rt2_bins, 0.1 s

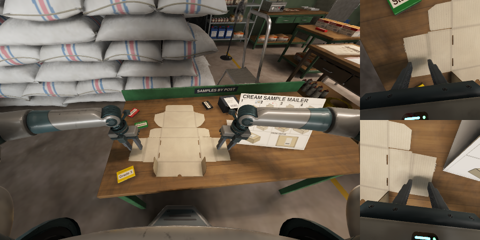R 477 -244 46, 0 11 -99, 1 -99 -11, 50. L 475 250 45, 0 -11 -99, 0 -99 11, 50. Base. Head 0 49. Camera 131 0 673, 66 0 -75, 0 -100 0

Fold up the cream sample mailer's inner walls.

0 129 127 127 127 129 128 155 129 128 127 128 128 128 155 128 128 128 128 128
